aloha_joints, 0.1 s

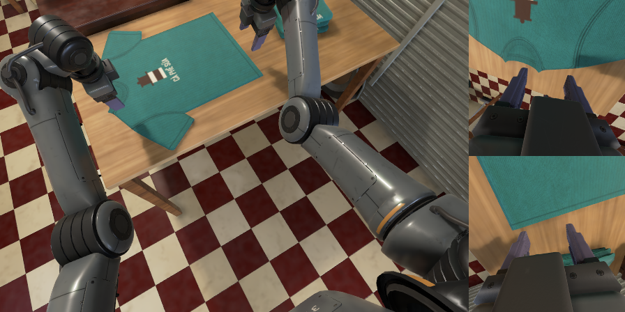R joints 61 3 31 57 -67 -110 -49, 697 -356 897, 29 0 -96, 96 0 29, 64. L joints 61 -14 6 54 -62 -106 -23, 694 71 896, 29 0 -96, -96 0 -29, 64. Torso joints 269. Base. Head -29 68. Camera 210 -28 1377, 33 -18 -93, -49 -87 0
[1.058, -0.246, 0.099, 0.943, -1.075, -1.850, -0.410, 0.68, 1.067, 0.057, 0.535, 0.997, -1.178, -1.927, -0.850, 0.68, 0.269, 0.000, 0.000, 0.000, -0.510, 1.183]

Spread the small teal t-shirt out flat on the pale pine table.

[1.161, -0.234, 0.119, 0.747, -0.992, -1.846, -0.464, 0.68, 1.141, 0.113, 0.454, 0.815, -1.096, -1.916, -0.862, 0.68, 0.269, 0.000, 0.000, 0.000, -0.510, 1.183]
